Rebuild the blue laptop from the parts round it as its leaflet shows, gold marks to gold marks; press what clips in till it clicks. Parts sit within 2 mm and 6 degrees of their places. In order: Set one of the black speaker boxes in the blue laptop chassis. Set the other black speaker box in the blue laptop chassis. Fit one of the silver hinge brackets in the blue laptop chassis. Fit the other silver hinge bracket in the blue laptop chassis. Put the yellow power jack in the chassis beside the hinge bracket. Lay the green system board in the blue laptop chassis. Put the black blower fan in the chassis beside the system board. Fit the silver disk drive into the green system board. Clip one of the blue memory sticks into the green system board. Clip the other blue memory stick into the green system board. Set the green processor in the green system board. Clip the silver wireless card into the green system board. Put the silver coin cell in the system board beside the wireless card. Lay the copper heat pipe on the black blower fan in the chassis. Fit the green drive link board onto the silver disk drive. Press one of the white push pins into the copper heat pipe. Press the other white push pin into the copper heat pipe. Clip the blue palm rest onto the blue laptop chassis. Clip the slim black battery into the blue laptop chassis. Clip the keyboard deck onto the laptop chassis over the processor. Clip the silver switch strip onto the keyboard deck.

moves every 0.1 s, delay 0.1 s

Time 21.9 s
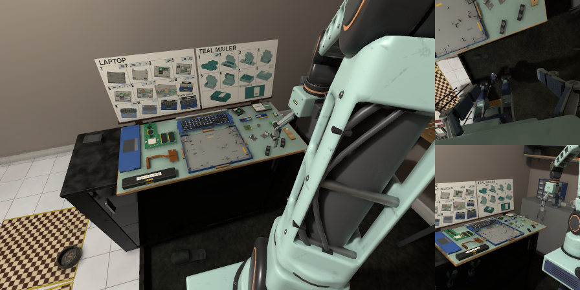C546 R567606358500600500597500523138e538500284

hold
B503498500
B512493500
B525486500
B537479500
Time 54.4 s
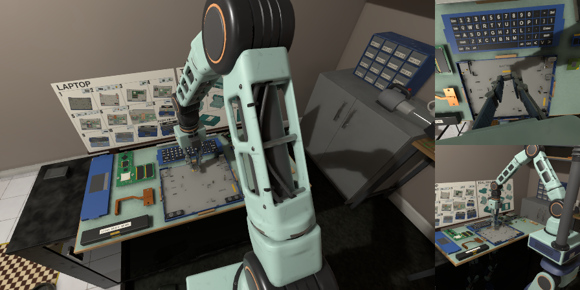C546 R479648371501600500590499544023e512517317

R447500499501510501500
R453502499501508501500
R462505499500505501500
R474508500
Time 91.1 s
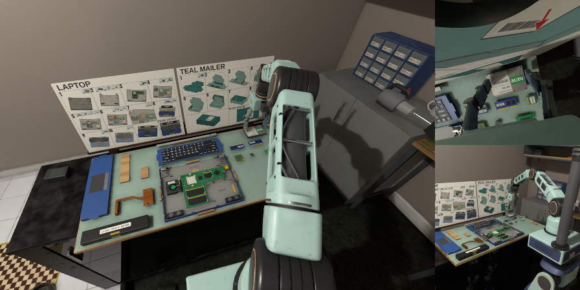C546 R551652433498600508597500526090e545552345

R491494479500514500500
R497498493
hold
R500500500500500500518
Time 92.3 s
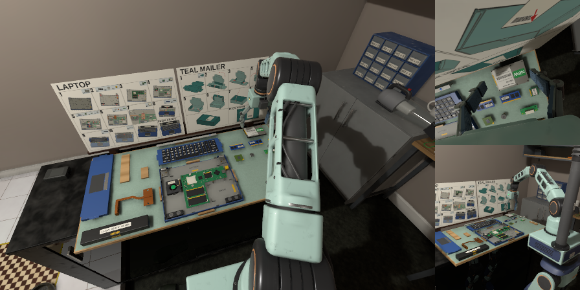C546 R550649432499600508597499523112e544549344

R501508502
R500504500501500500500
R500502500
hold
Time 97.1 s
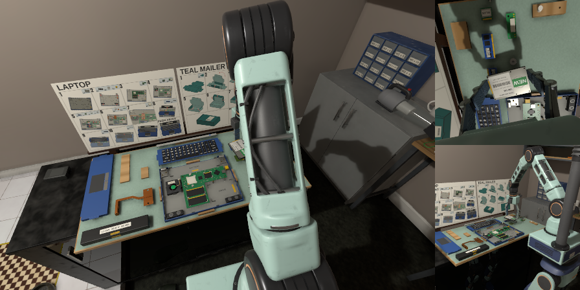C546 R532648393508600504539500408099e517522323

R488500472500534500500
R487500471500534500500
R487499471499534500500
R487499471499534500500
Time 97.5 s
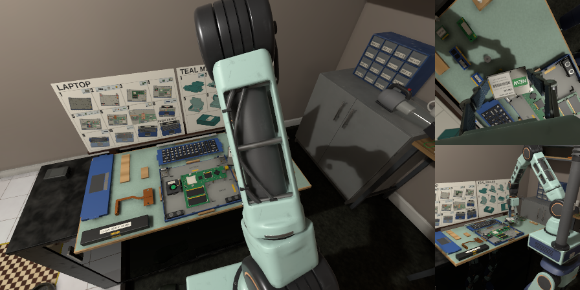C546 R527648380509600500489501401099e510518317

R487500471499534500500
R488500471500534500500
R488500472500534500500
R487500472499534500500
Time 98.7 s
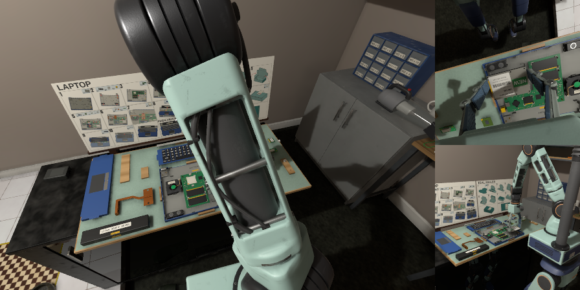C546 R511652345503600492404501472099e497512299

R500502500
hold
R500500500
hold
hold
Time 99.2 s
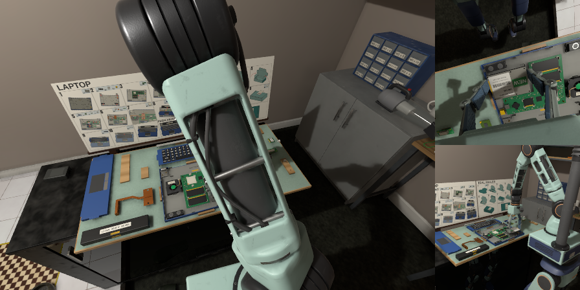C546 R511653345503600491404500471099e497513300

hold
R500503500
R499506500
R499507500
R500506500
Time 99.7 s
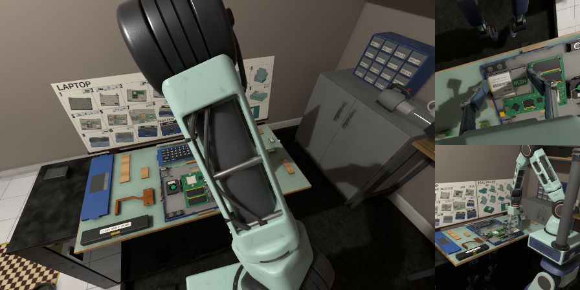C546 R511655345503600491404500472099e496514301

R501504500
R500502500
R500501500
hold
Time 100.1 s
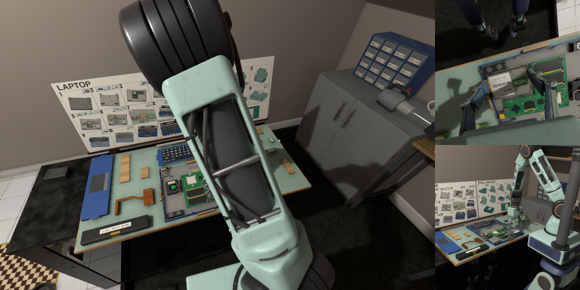C546 R511657345503600491404500471099e496515303

R500500500
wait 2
R500500500500500501510
R500500500500500501507
R500500500500500500500
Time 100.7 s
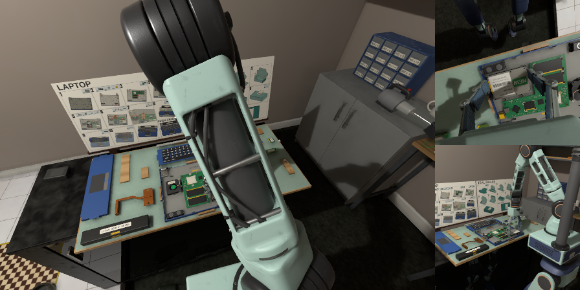C546 R511657345502600491404500472105e496515303

hold
hold
hold
R500496500
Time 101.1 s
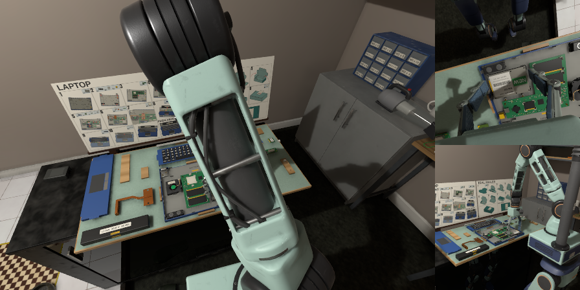C546 R511657345503600491404500472106e496515303

R500491501500499500500
R503485508501496500500
R505483517501490500474
R506487522502481501500
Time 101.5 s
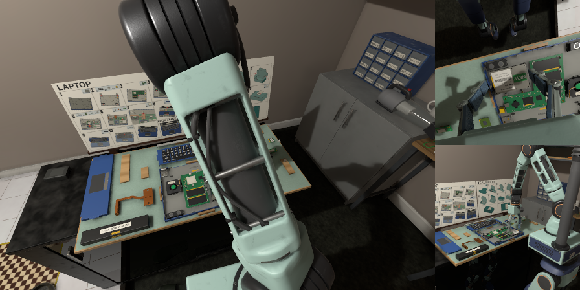C546 R512652347503600492406500467106e497513301

R506493523503473502500
R506496522503468502500
R506497520503467503500
R505499519503468503500
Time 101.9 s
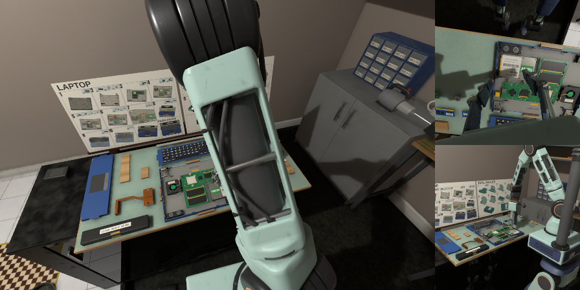C546 R514649357502600497427500432080e502512303

R505499518503467504500
R504500518502468504500
R505500519502467504500
R505500519501467504500
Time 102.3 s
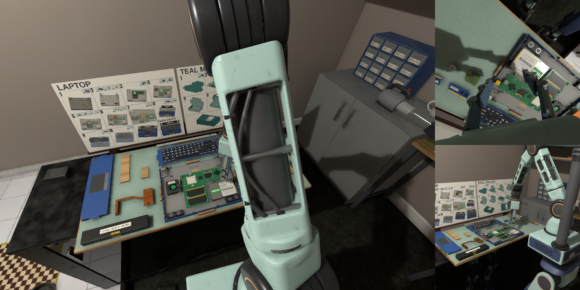C546 R516649365497600500468499405080e510512308

R505499518501467505500
R505500518500468505500
R505500518500468504500
R504500518499467504500
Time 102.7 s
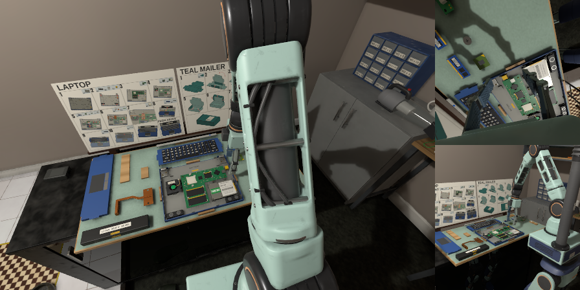C546 R519649373491600498517499401080e518514314

R504500517499467504500
R505500518498467504500
R505500518498468504500
R505501518497468504500
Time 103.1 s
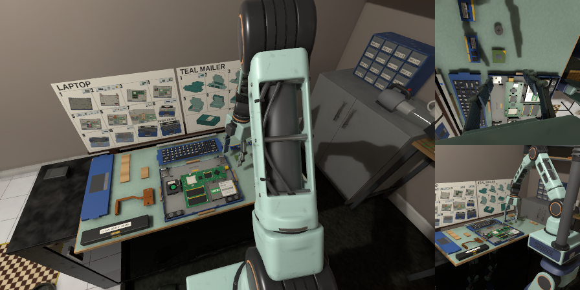C546 R521648381488599489562499422080e524519322

R505501517497468503500
R505500518497467502500
R506500518497467502500
R506500518496468502500
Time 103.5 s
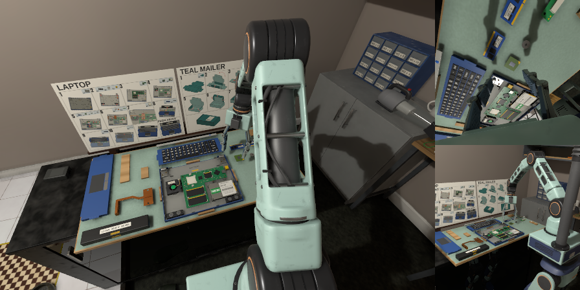C546 R523648388492597479592499461080e527528331

R506501518496468501500
R505501519496469500500
R505501519497471500500
R507502521498477500500
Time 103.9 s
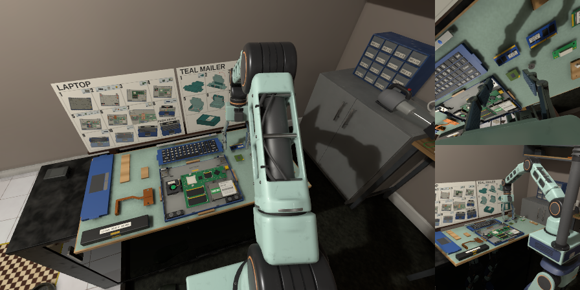C546 R525648397502596471600500507080e528538339

R507504521498484499500
R505506516499491499500
R502508509
R501506503
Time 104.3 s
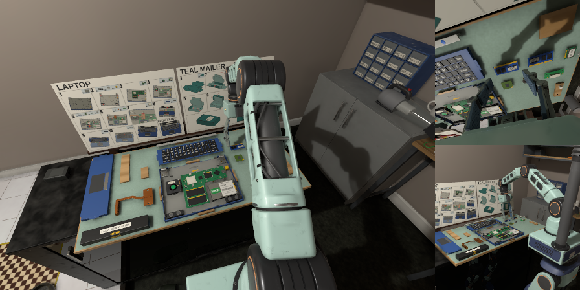C546 R528650404509595470596500528080e527549345

R500504501
R500502500
hold
hold
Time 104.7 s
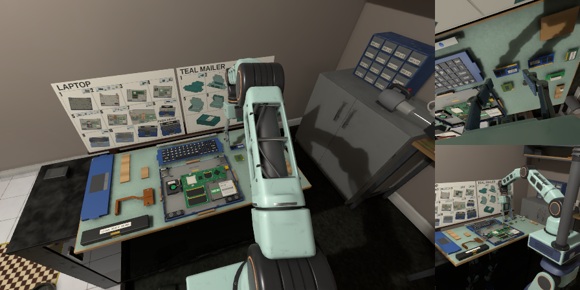C546 R528652405509595470596499528080e527550346

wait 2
R500504500
R500508500
R500510500
R500508501
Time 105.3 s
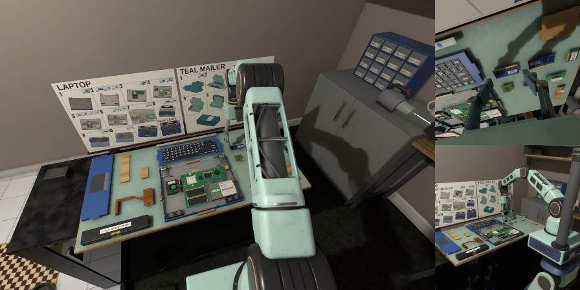C546 R528654405509595470596499528080e527551346

R500506500
R500504500
R500503500
hold
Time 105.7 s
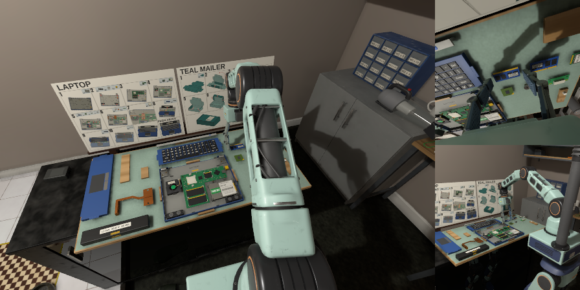C546 R528656405509595470596499528080e527553346

hold
hold
R500500500500500501480
hold
hold
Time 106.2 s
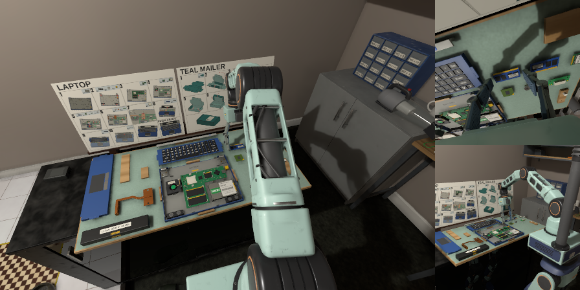C546 R528657405509595470596500528080e527553347

hold
hold
hold
R500497500
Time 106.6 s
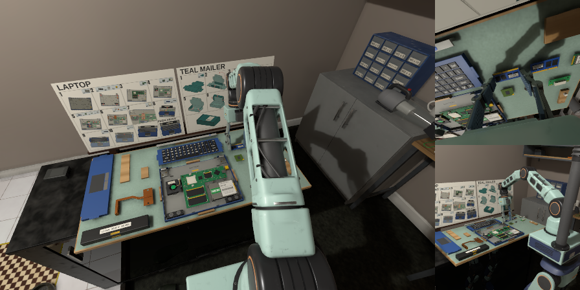C546 R528657405508595470596500528066e527553347

R500493500500500500490
R498488495
R493482487
R485481477
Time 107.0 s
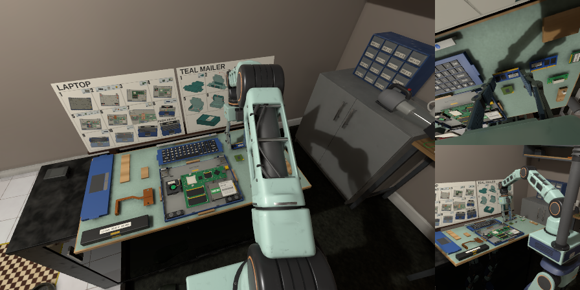C546 R528654404508595470596500528066e527550345

R478485466
R474492458
R473496455
R473498456
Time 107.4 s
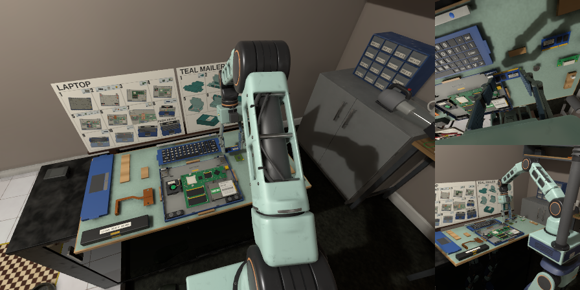C546 R519648390509595471596500528066e524535337

R473499456499500500500
R473500456
R473500456
R473500456
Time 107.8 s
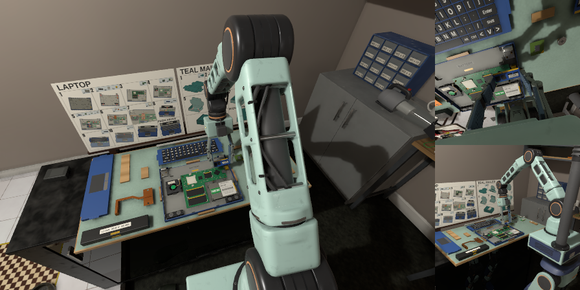C546 R508648371509595471596500528066e519524327

R473500456
R473500455
R473500455
R476502461
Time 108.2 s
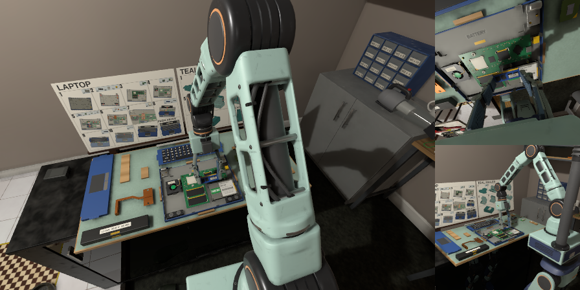C546 R496648352509595471596500528066e514517317

R481506469
R487509479
R493510490
R498509496
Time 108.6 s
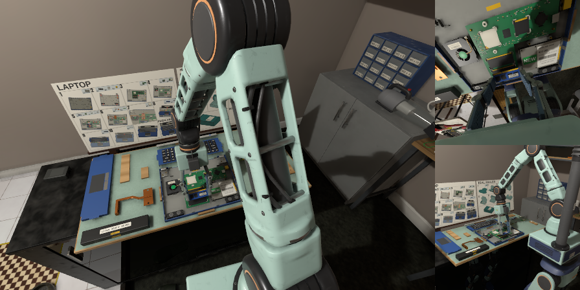C546 R488650338509595471596500528066e510515313

R500506499
hold
hold
R500500501
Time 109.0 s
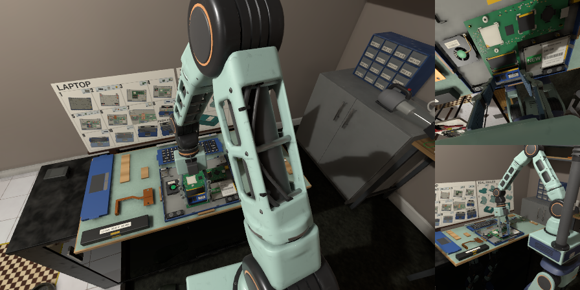C546 R487653337509595470596500528066e510516314

hold
hold
hold
R500502500496500500500
R500504500493500500500
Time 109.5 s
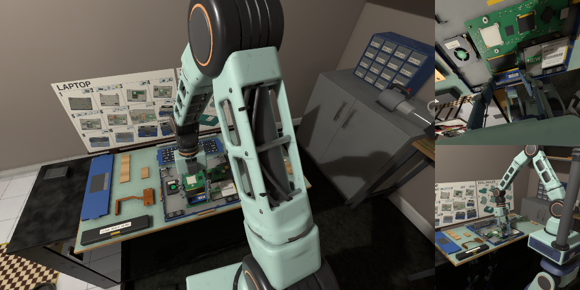C546 R487653337509595470596500528066e510516314

R500505501493500501500
R500504501494500501500
R500503500
hold
